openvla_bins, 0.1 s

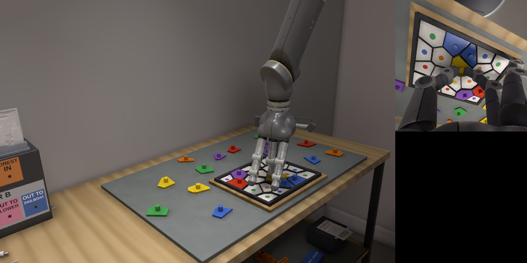R 227 107 974, 4 95 32, -49 30 -82, 9, tips 0 -17 176, 30 111 168, 0 16 178, -30 117 164. Base. Camera 487, -4 -95 -32

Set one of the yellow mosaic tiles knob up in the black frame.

128 130 129 128 129 129 0 128 128 128 128 128 128 128 128 128 128 128 128 128 128 128
